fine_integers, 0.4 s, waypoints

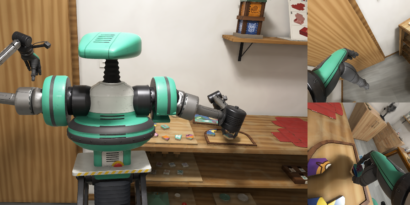R 281 -640 50, -2 0 -100, -73 -68 1, 28, tips 15 17 124, 15 76 126, 7 45 62, -10 42 56, -22 42 51. L 447 373 329, 1 0 -100, -100 0 -1, 96, tips 15 12 123, 21 -106 124, 4 -106 125, -13 -107 122, -28 -104 102. Base. Camera -942 15 681, 93 -17 -33, -16 -99 5
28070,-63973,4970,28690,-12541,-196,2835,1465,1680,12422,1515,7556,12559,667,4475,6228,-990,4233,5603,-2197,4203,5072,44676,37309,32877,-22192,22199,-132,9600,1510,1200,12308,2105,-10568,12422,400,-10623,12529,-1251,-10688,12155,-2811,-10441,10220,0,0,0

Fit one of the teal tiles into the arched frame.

27679,-64451,4378,28366,-13196,-212,1286,1505,2579,12317,1563,6664,12446,667,4477,6219,-1001,4251,5593,-2146,4163,5095,44682,37348,32875,-22193,22200,-131,9600,1510,1201,12308,2105,-10568,12422,400,-10623,12529,-1251,-10688,12155,-2811,-10441,10220,0,-4,3
